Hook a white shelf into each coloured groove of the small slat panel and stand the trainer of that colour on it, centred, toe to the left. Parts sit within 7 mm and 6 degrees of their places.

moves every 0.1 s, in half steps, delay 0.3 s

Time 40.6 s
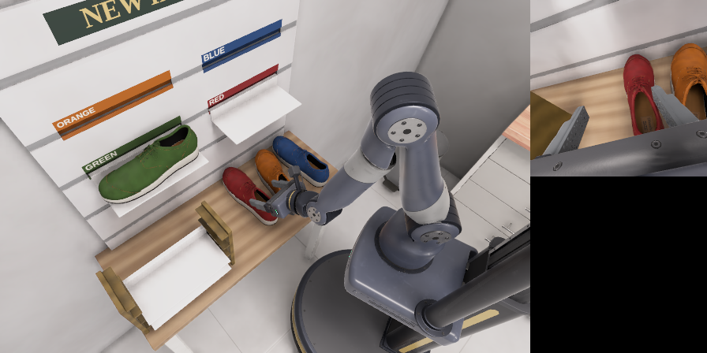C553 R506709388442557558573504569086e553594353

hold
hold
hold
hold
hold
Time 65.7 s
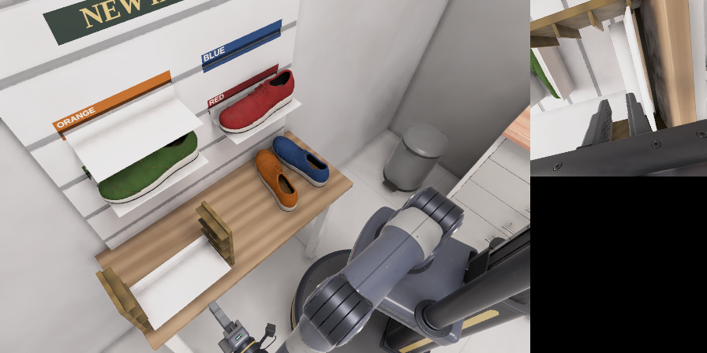C553 R472732312434500575500600500022e537654292

hold
hold
hold
hold
hold
R498498501
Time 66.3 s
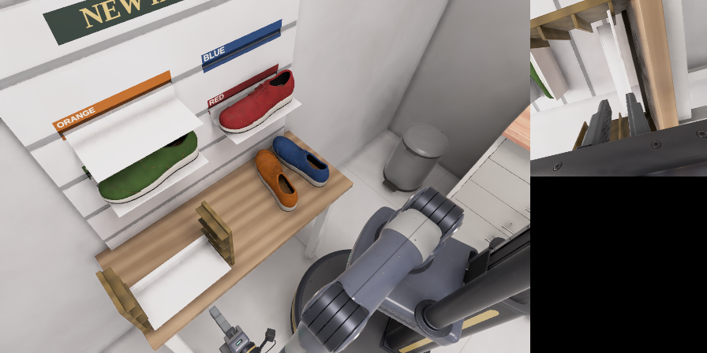C553 R473735312434500575500600500022e537657291

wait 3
R492506513
R478516528
R466520545500500503500
R455518554
R455512554
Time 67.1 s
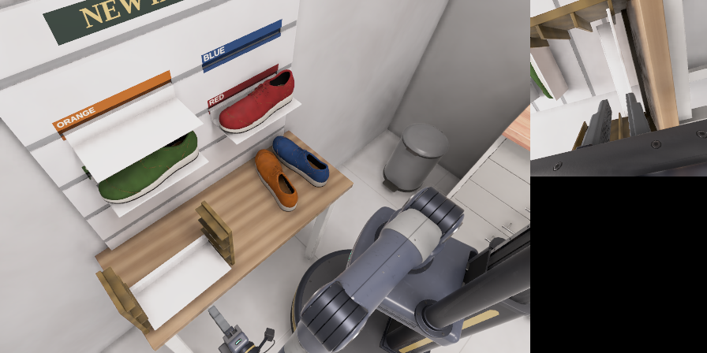C553 R471736313434500575500600500022e535659293

R459504549
R468498541
R477498529
R487498517
hold
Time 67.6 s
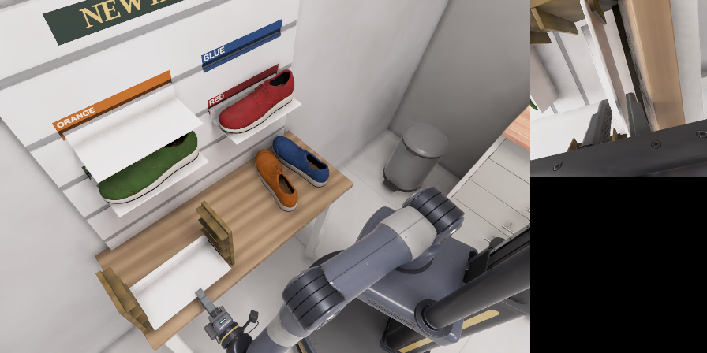C553 R459739327434499575499600500022e527663303

hold
R502498499500500500478
hold
hold
hold
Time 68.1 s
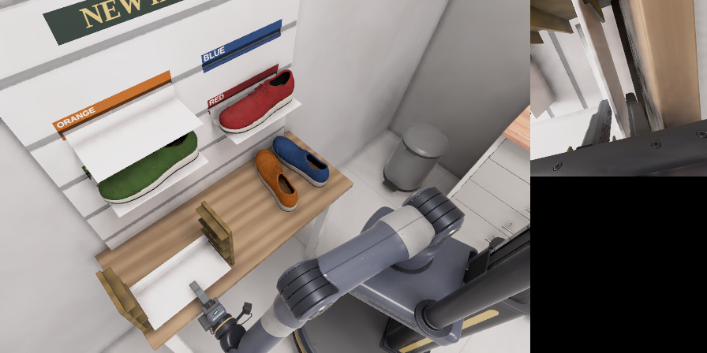C553 R456739330434499575499600500022e526663305

hold
hold
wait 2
R517496485
R533492467
R549492448
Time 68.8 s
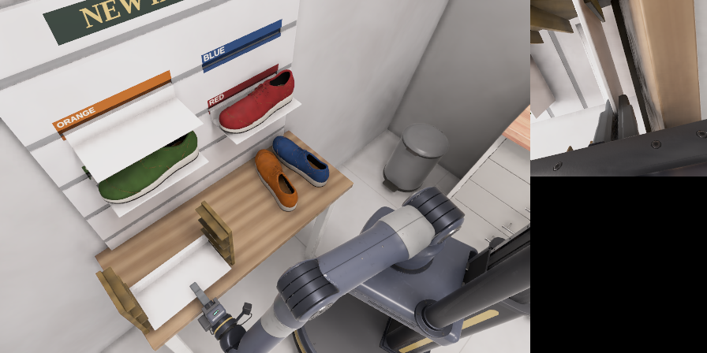C553 R456739330434499575499600500004e526663305

R558494433
R563496427
R564496431
R560496439
R552490452
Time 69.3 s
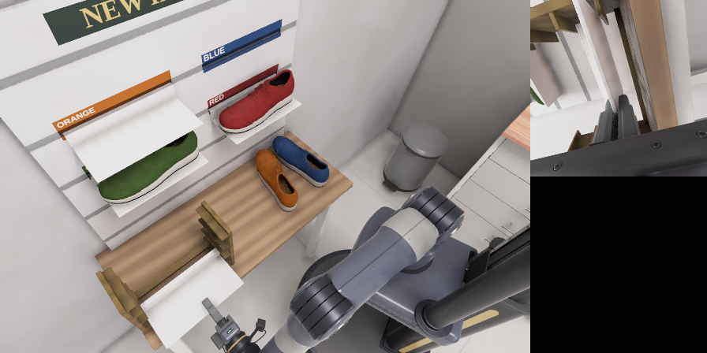C553 R470738315434500575499600500004e534661293

R545466487501498502500
R541440520502498503500
R540420538
R543414543502500503500
R546410546
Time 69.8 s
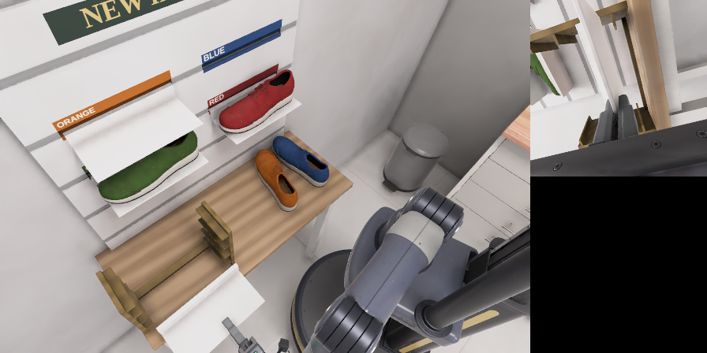C553 R484731307433499574498600500004e543653286

R545412549502500503500
R545412552502500503500
R543414553502500503500
R540414555502500503500
R538416559
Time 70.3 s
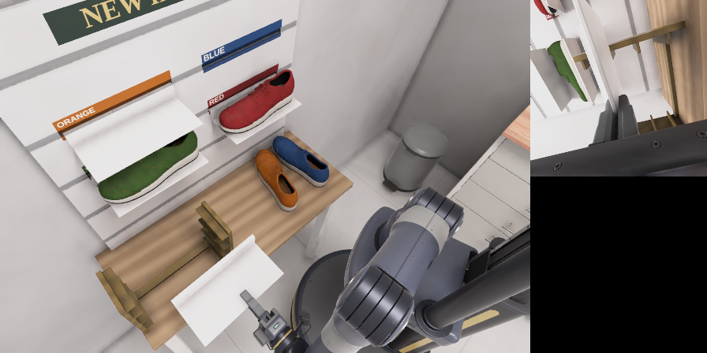C553 R495708319432496573496600502004e549628292

R534420567
R530426572
R526430577
R523434580
R521438586
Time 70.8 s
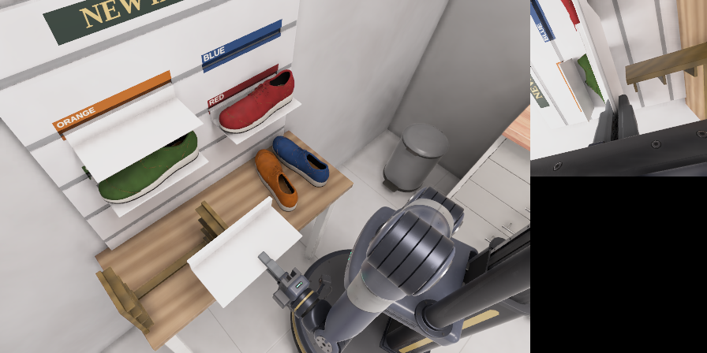C553 R505686337432495573495600503004e557606306

R519442588
R517442589
R518444590500502500500
R517448592
R517448592
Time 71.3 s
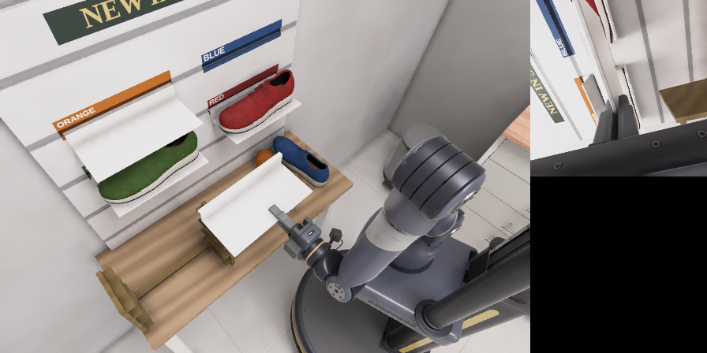C553 R510669360432495573495600503004e567590328

R518448593500502500500
R518450593
R515450593500502500500
R515450595
R514452594499502498500
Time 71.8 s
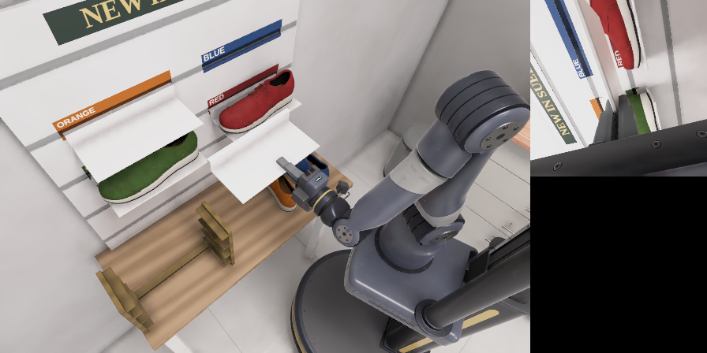C553 R514655386433495574496600503004e587580348

R510452596
R505452595499502498500
R500454599499502498500
R493462596496500498500
R484468593496500498500
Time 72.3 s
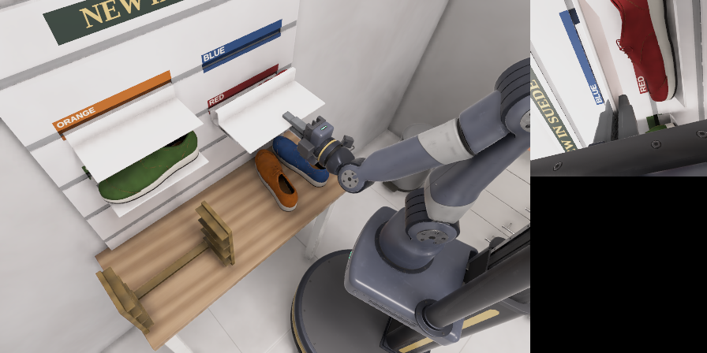C553 R516641412434497575498600502004e606578351

R476482569
R473494544
R481498521500500500500
R493498507
hold
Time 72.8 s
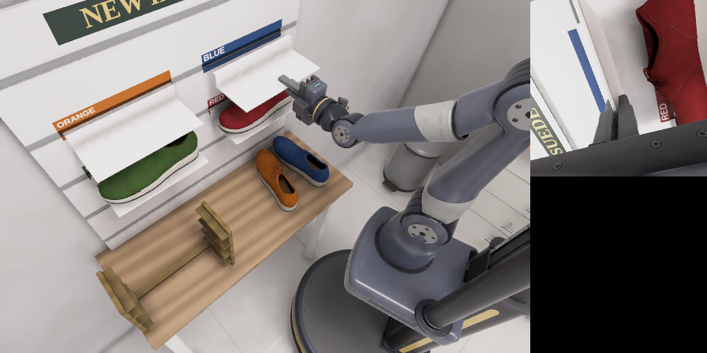C553 R512635432433500575500600500004e602578353

hold
R492496506500500503500
R484494512
R482496516500500503500
R485498516
R489496515498500501500
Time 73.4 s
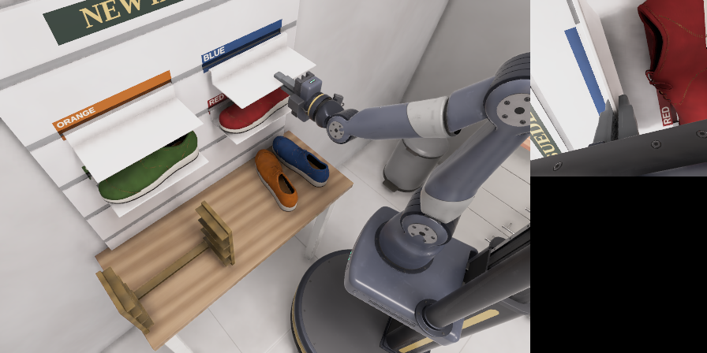C553 R510634434433499575499600500004e600578355

R493496510496500498500
R496502505
R497510502
R498516501
R500514500
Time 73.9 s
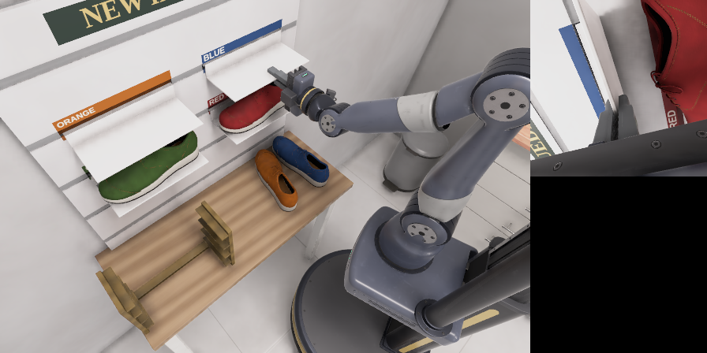C553 R506634437434501575499600498004e598578356

R502510499501500502500
R505506496504500502500
R505504494
hold
hold
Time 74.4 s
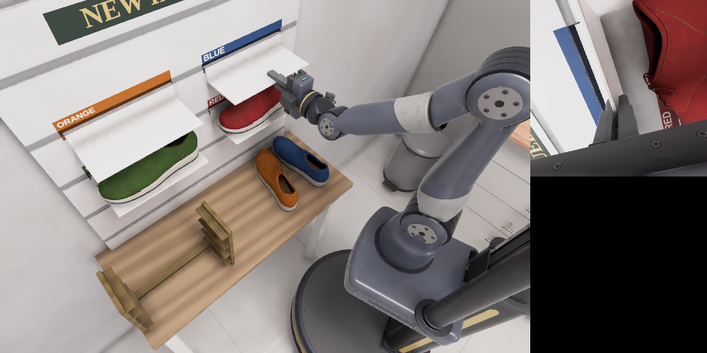C553 R506637437434499575498600500004e595579358

hold
R506502495498500501518
hold
hold
hold
hold
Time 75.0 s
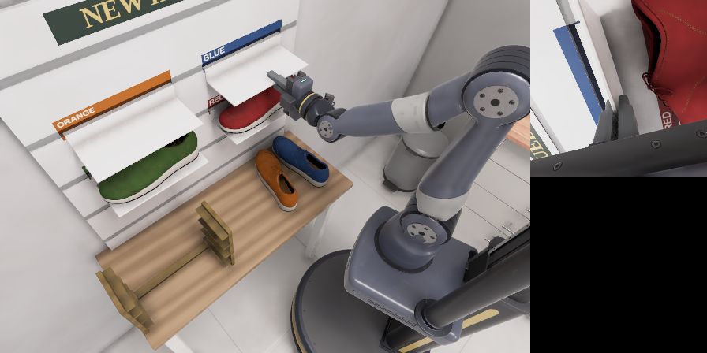C553 R507637437434499575498600500012e595579358

hold
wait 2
R514500485
R529500469500500497500
R535502460503498493500
R533510461503498488540
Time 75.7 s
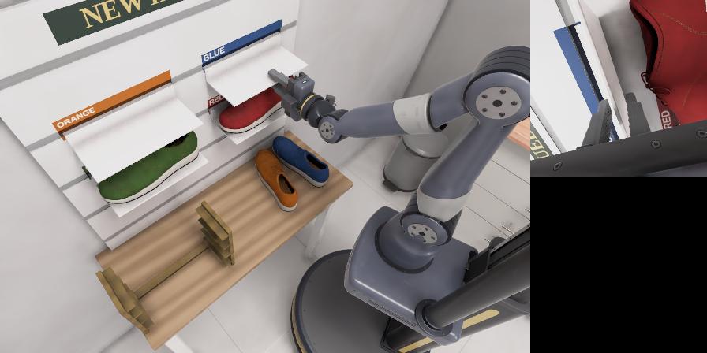C553 R508637435434499575498600500022e596579357

R525524467505498479540
R516536474506498471540
R509548479507496465540
R508556477507496465538
R506560478507496465500
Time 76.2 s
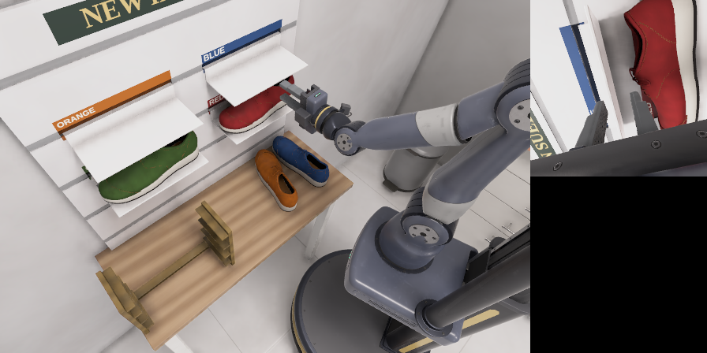C553 R516642426433506574514599504042e605578351

R506564478507496465500
R508564480507496465500
R509566479507496465500
R508566480505494466500
R508568480505494466500
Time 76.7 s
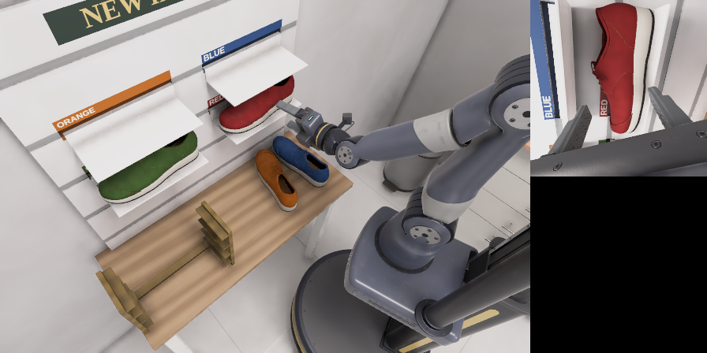C553 R517659419436523573545588512080e601578353

R510568480507496465500
R510566480507496465500
R509566481505494466500
R510566480505494466500
R512566482507496465500
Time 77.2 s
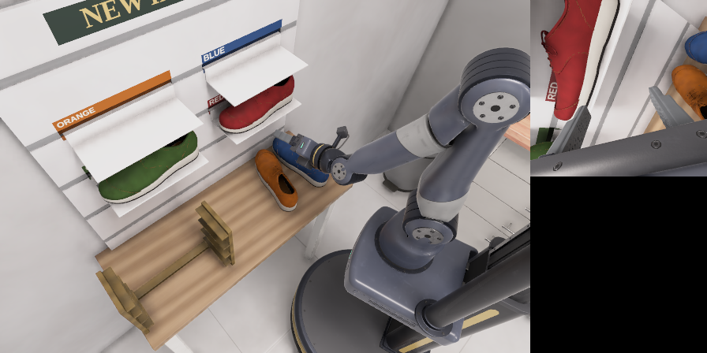C553 R520678414443538572571568520080e589580358

R512564482506496464500
R510564480504496465500
R513562481505496466500
R512562482507494465500
R512562482505494466500
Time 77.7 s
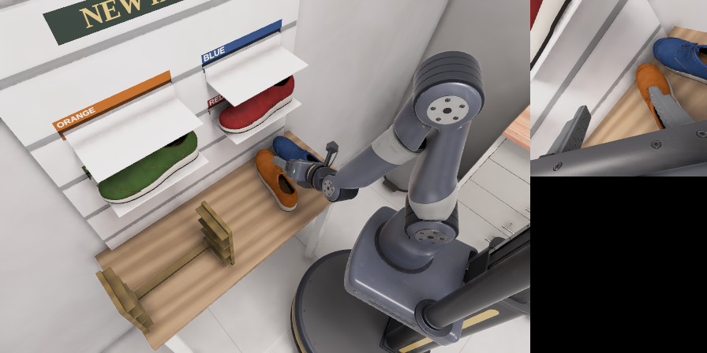C553 R522696408455552573588540527080e572585360

R512560482505496466500
R513556483505496469500
R511544487504496478500
R509530491503498483500
R505514496
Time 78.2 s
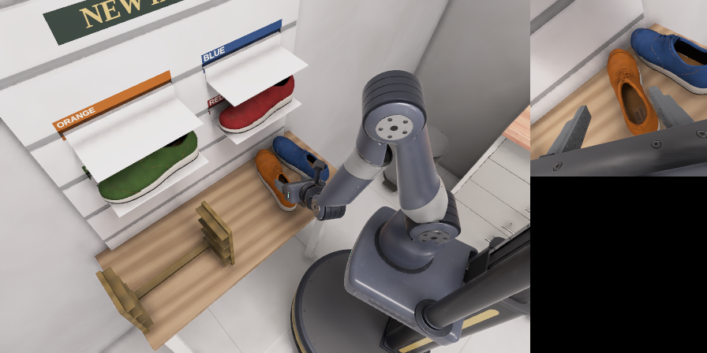C553 R525713403469559574594508532080e553594359

hold
R503498500500500500500
hold
R500500503
R495504516
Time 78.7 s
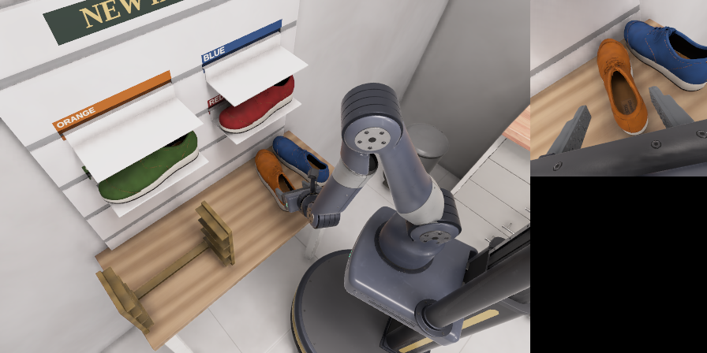C553 R527717402473560575594500533080e548598358

R489510530
R482520547
R478528558
R483534552
R488538541
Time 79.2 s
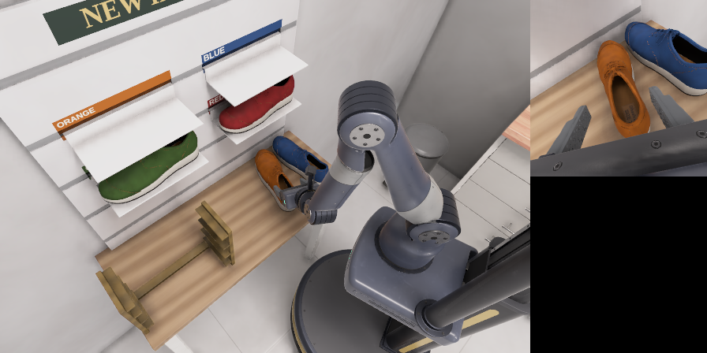C553 R525719406473560575594500533080e547599361

R491540531
R492538526
R492532523
R496524518
R497512510
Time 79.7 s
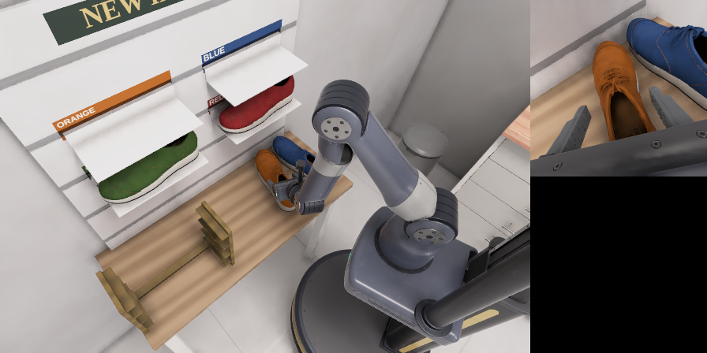C553 R520730419473560575594500533080e539611375

R501504502
hold
R503498500500500500466
R501498502
hold
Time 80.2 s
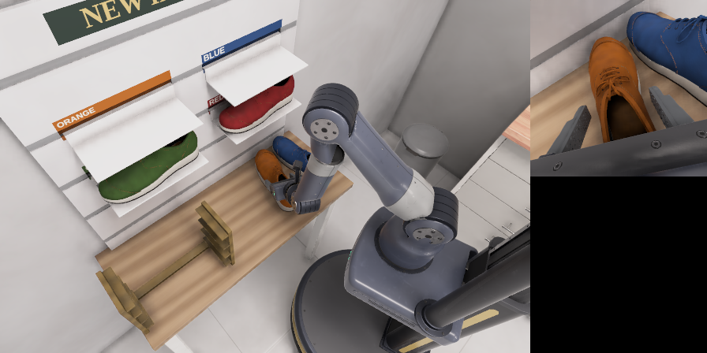C553 R519734422473560575594500533080e537614377

hold
hold
R502500499
hold
hold
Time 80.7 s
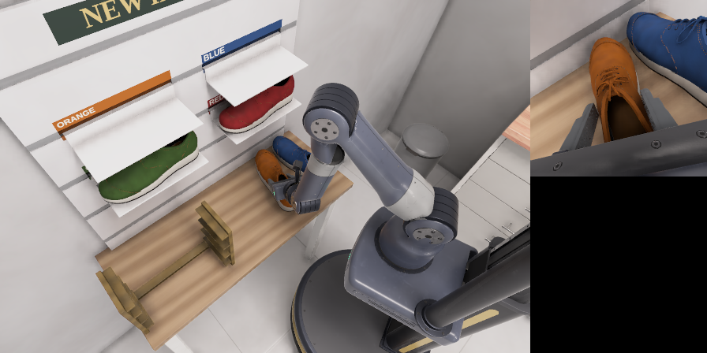C553 R519734422473560575594500533056e537614378

R505480496500500500490
R507456493498496501490
R507438483498486504500
R508430474497474507500
R505430466499468508500
R503434463497466510500
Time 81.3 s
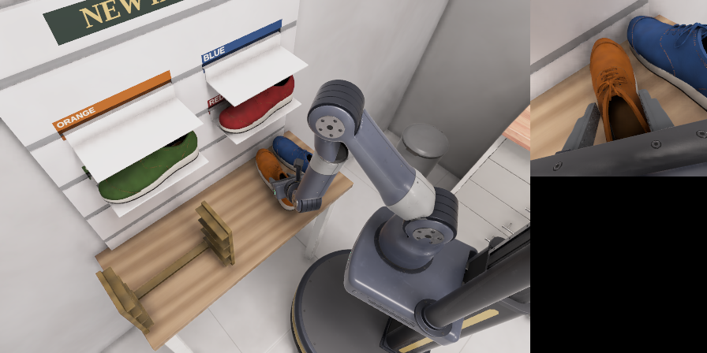C553 R519728420471561574593501536054e543606375

R500434458498464511500
R498434457500464510500
R497432455500464510500
R496434454500466510500
R494434450500466510500
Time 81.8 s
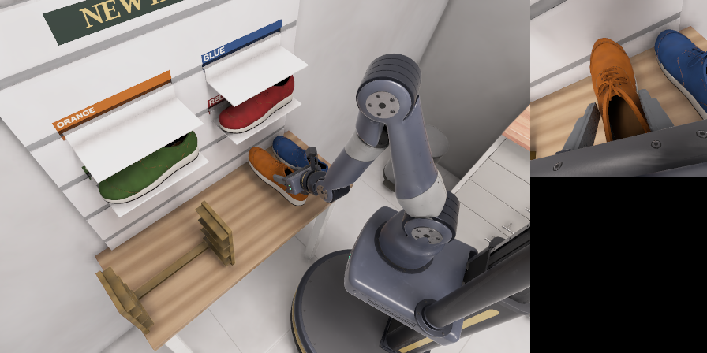C553 R520710410445559558577510563054e565590371

R490432448500464510500
R489428447501464512500
R486426446504466512500
R480422445504464512500
R474420447504464512500
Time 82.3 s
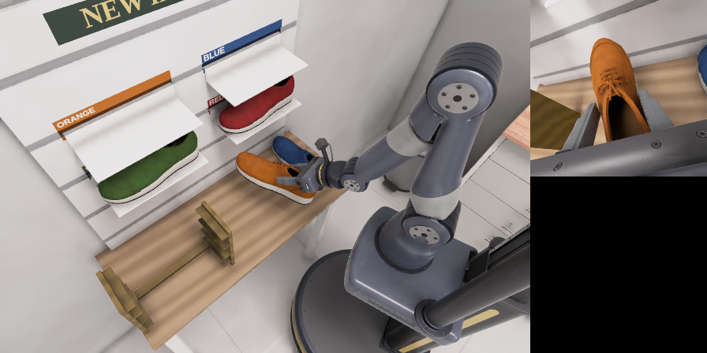C553 R518692396424554535550515585054e590580360

R465416451505466511500
R454408454505466511500
R446408460505468511500
R439408467505468511500
R436408472506470508500
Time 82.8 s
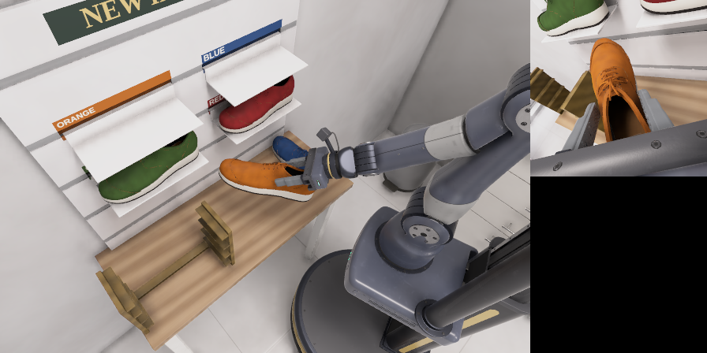C553 R511670381412546509518515597054e611578347

R434408476506472505500
R434414481505472504500
R433416486505472504500
R430418492506474501500
R428422496506478501500
